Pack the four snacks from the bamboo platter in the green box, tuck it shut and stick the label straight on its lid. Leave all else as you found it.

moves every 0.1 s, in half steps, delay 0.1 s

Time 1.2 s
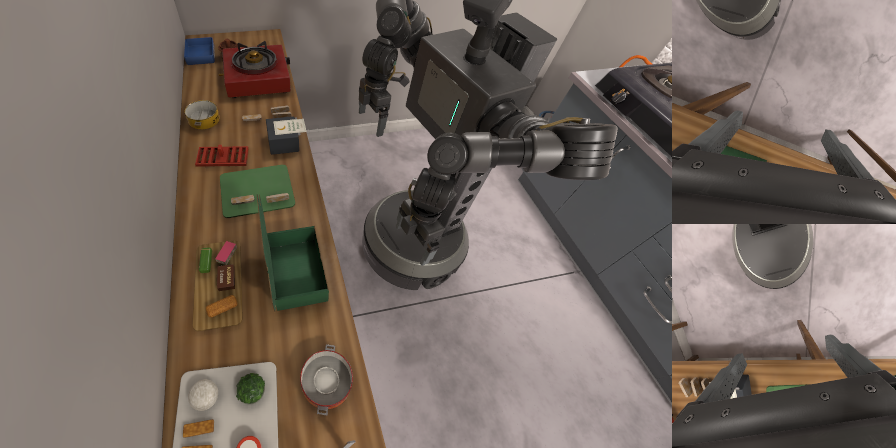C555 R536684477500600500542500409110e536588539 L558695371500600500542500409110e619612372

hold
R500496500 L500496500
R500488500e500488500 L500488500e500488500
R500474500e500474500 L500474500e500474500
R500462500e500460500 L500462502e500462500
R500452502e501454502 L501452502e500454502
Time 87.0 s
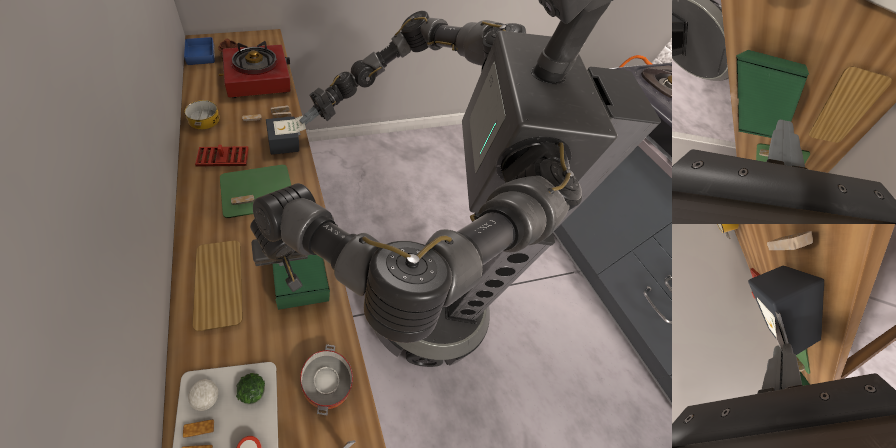C555 R477715514427536442539592508000e580653565 L476689354495596527402500481000e527607298

R514476503
R517460504
R518454502e516462518
R518452502e518462519
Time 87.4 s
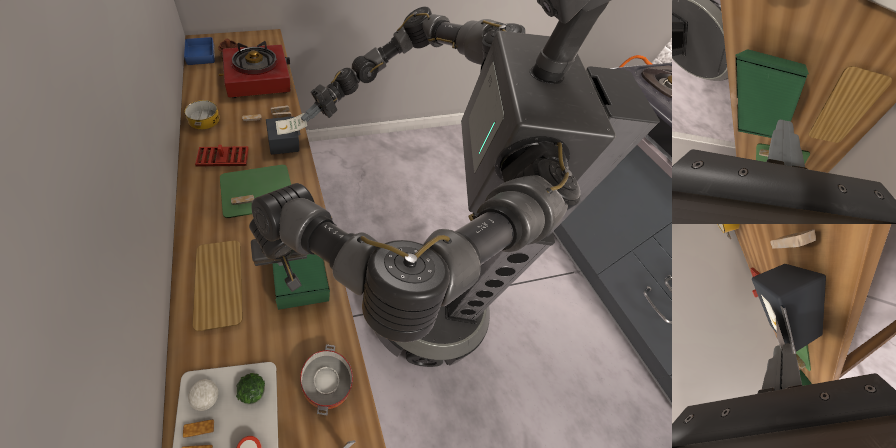C555 R479711515428538442541591508000e582650567 L476689354495596527402500481000e527607298

R518446502
R520440501
R521442483
R517456457
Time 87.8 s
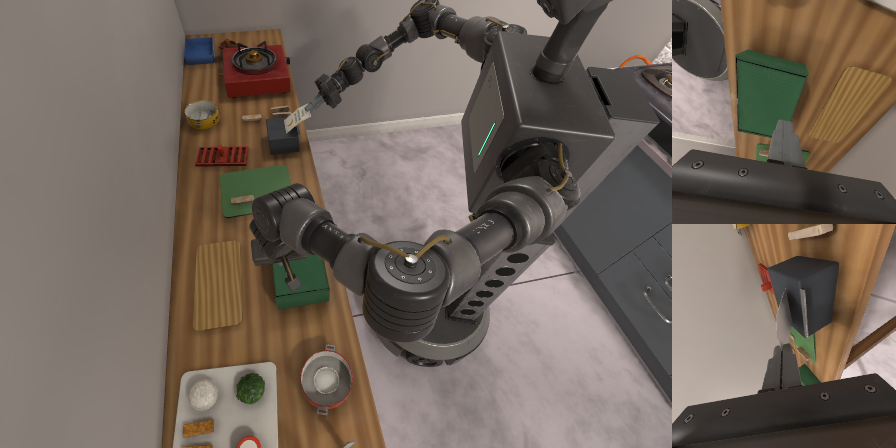C555 R483699515428538442541591508000e588641572 L476689354495596527402500481000e527607298

R510474420
R504492394
R501500381
R502502377e444520469
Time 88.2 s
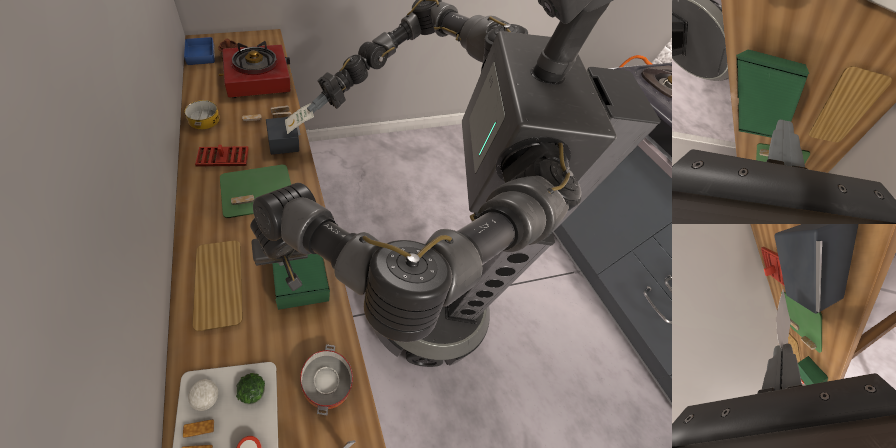C555 R485695499428538442541591508000e583643570 L476689354495596527402500481000e527607298

R505500380e441522465
R505498380e438522460
R505500380e434526452
R503498379
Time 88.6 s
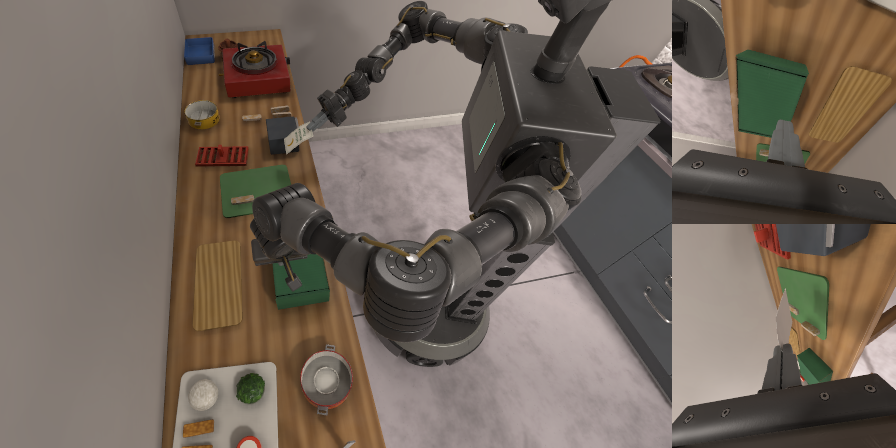C555 R486695475428538442541591508000e570647562 L476689354495596527402500481000e527607298

R505500380
R505498380
R506498378e430528425
R505498380
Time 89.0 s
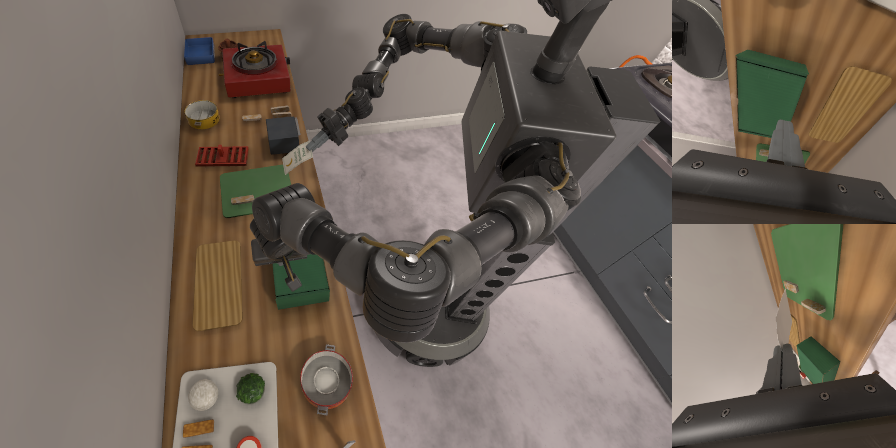C555 R487695454428538442541591508000e560653552 L476689354495596527402500481000e527607298

R505500380
R505500380
R505500380e443522399
R505500382
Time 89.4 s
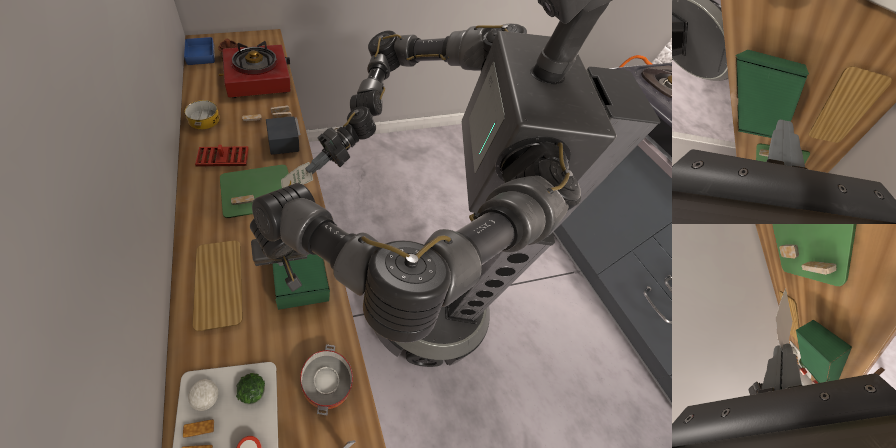C555 R488695427428538442541591508000e545660530 L476689354495596527402500481000e527607298

R505502382
R505504380e464520390
R505506380e469516387
R503508381e475516385
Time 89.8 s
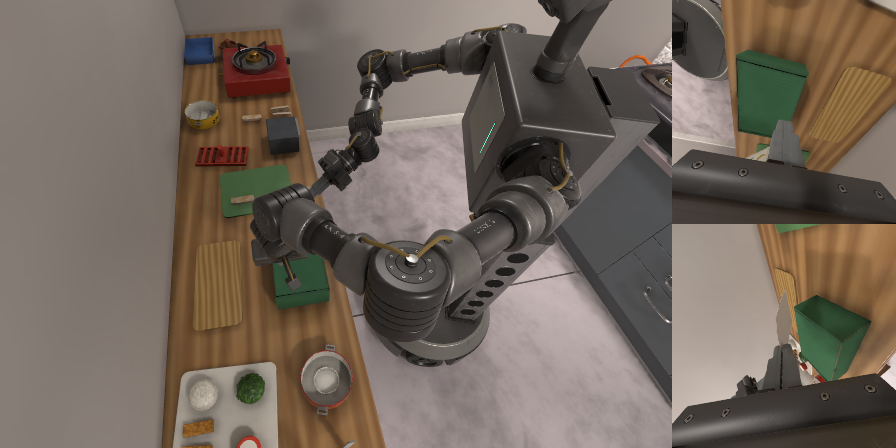C555 R489695403428538442541591508000e537663508 L476689354495596527402500481000e527607298

R504510384e485518385
R504510386e493516387
R502510402e498510401
R503510422
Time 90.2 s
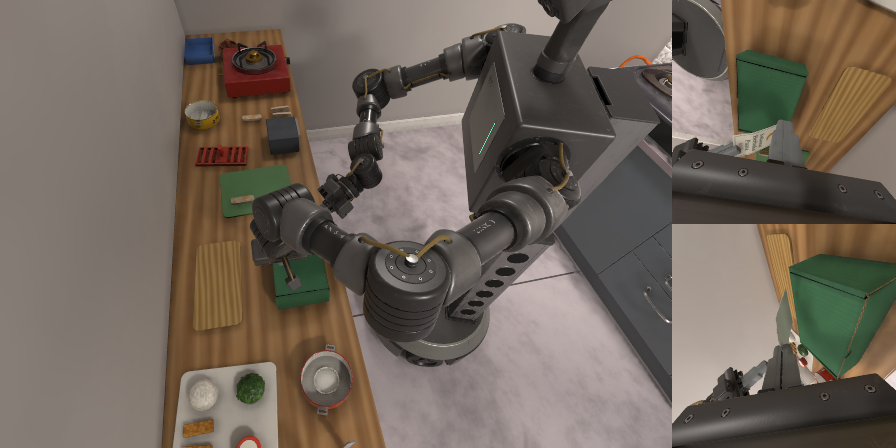C555 R489698379428538442541591508000e535666486 L476689354495596527402500481000e527607298

R501504455
hold
hold
hold
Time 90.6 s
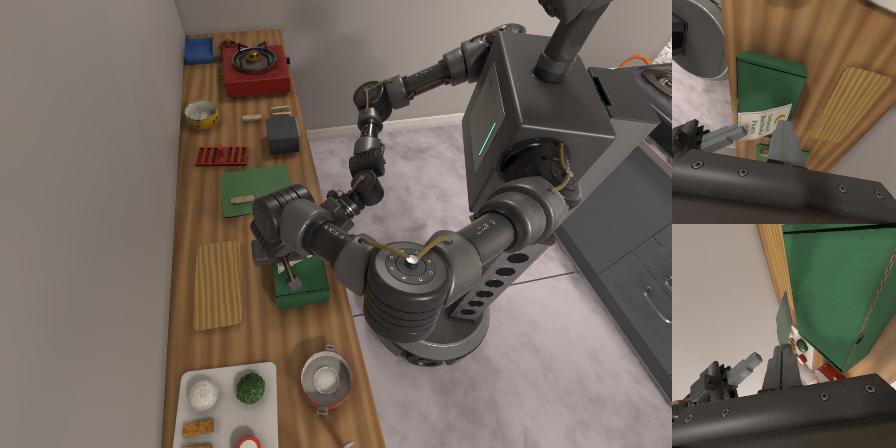C555 R489698371428538442541591508000e536667480 L476689354495596527402500481000e527607298

hold
R499516504500502500500 L499518514
R498530508500504500500 L495534528498500500500
R502536509 L493544537
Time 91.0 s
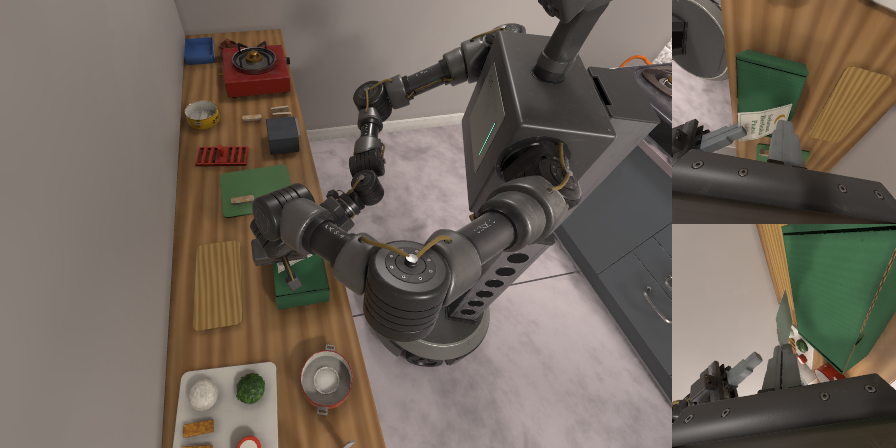C555 R489700372428538443541591508000e536668480 L476691355495596527402500481000e525609300

R505528505 L490544539498500500500
R512526503 L493544537
R514526501 L495544536498502500500
R514530503 L493544535
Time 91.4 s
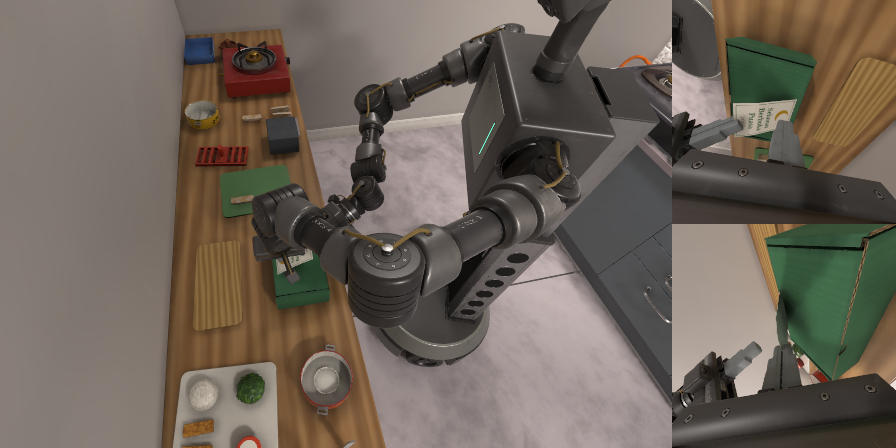C555 R491706373427538443541591508000e538670480 L474700363496597526402501481000e520613306

R514530503 L493544537498500501500
R512532503 L494546533
R510530502 L495546528
R506518501 L500546516e489522520
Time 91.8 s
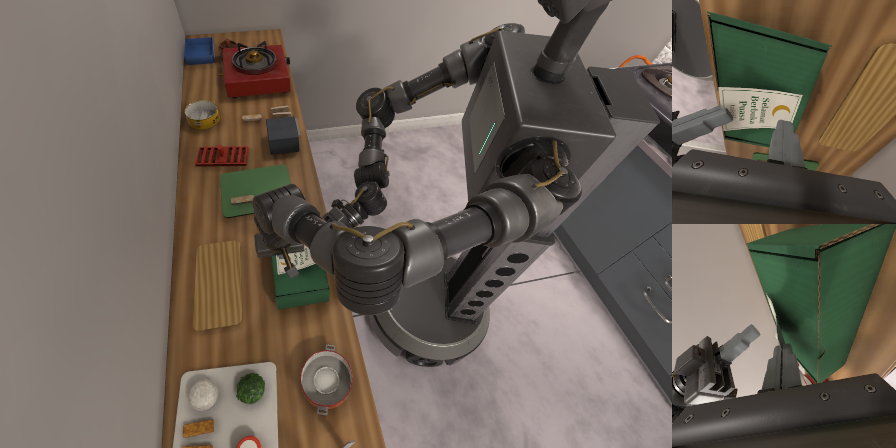C555 R493712373427538443541591507000e539673479 L473709369495597524402500481000e516619313

L502544507
L501536502
R502502500500500500515 L502526500
L502514500498500500500
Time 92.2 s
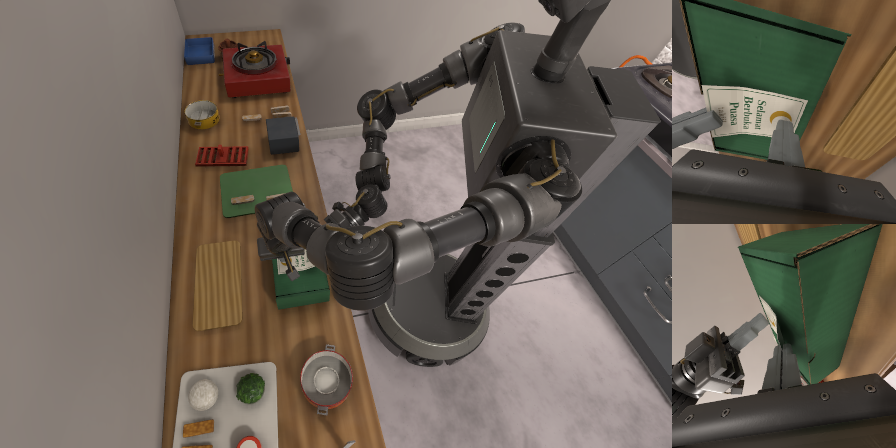C555 R493714373427538443541591508000e540673479 L473717371495597524402500481000e515622314

hold
hold
R500500500
R514498503
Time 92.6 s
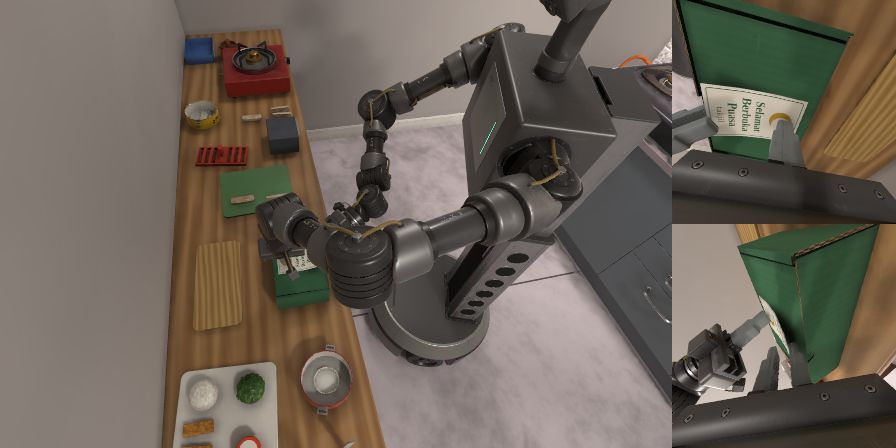C555 R494714373427538443541591507015e540674479 L473717371495597523402500481000e515622315

R531496510e496496509
R537492524
R533486539500500500520 L502506499
R524478560 L502494499
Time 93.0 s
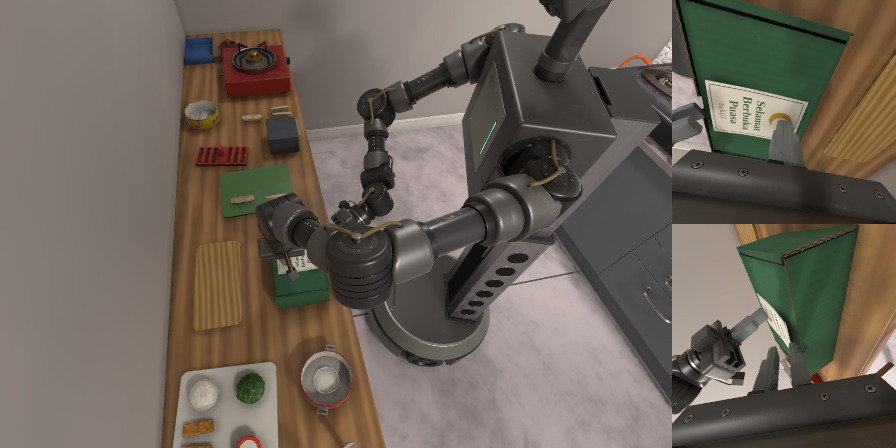C555 R499713375427538443541591507015e539673481 L473717371495597523402499481000e515622315

R515474578 L508482500
R508470591e490468588 L535480507
R502468599e495462596 L563492512
R499466603e501460601 L555512510
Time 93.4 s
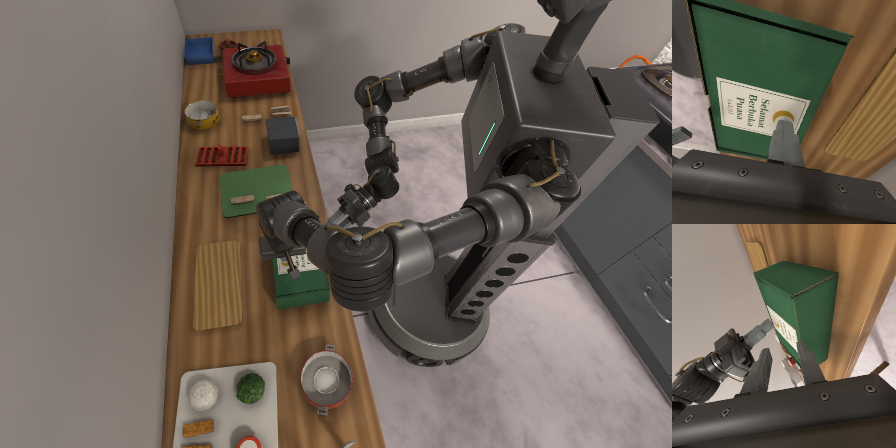C555 R502709390427538443542591507035e537669495 L475715371496597523402500481000e516621313

R499470597e509464597 L526526504
R499482564 L504522501
L500508502
R500500502 L502492500
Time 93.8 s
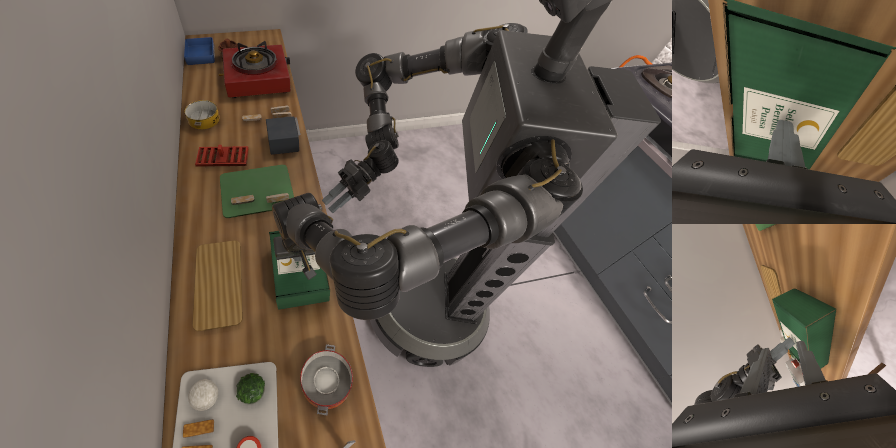C555 R503703408427538443541591507035e538662513 L483718373495597523402500481000e517623311

L508480502
L537480507
L565492512
L557514510
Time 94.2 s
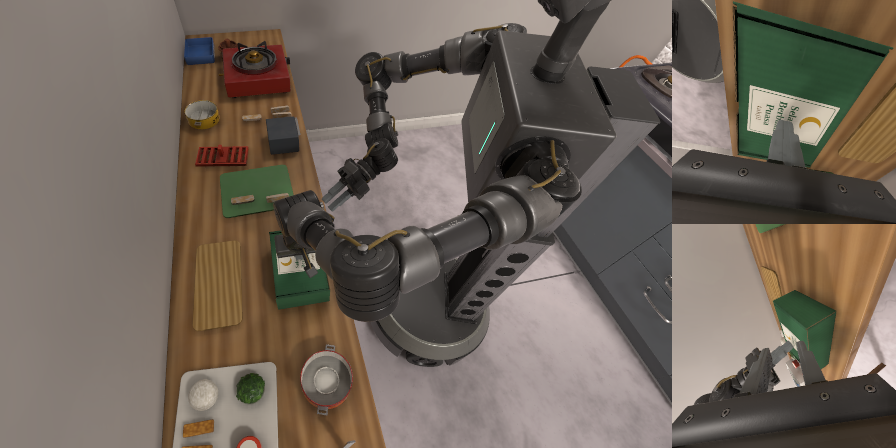C555 R502703408427538443541591507035e538662513 L487715374496597523402500481000e518622309

L528526505
R498500500 L504524501
hold
hold
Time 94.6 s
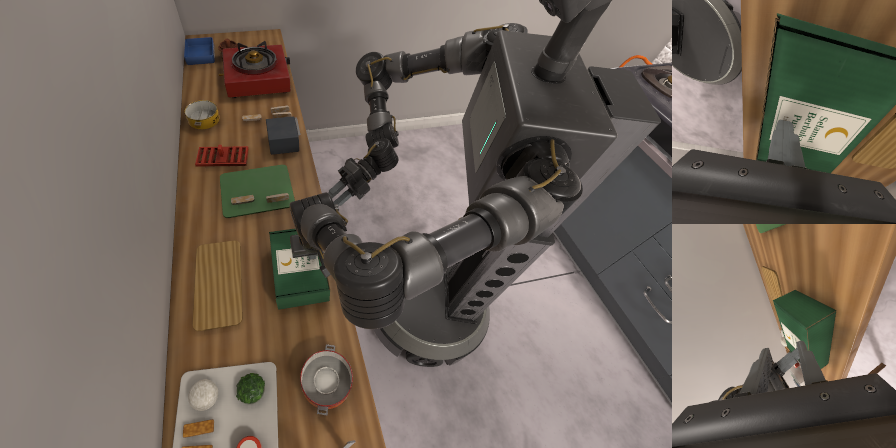C555 R502703408427538443541591507035e538662513 L493718375495597523402500481000e518624308

hold
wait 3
R496502501
hold
hold
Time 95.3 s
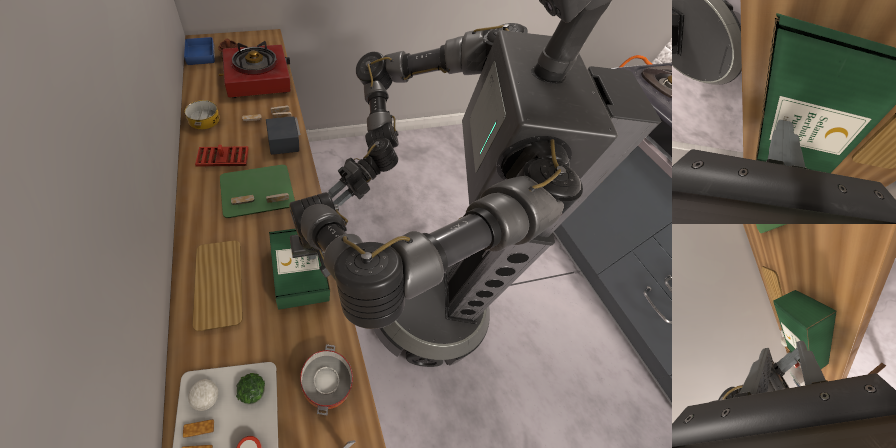C555 R502703408427538443541591507035e538662513 L493718375495597523402500481000e518624308

hold
L500480500e501480494
L501452496500500500540e507462489
L504430483e517450475
L513428464
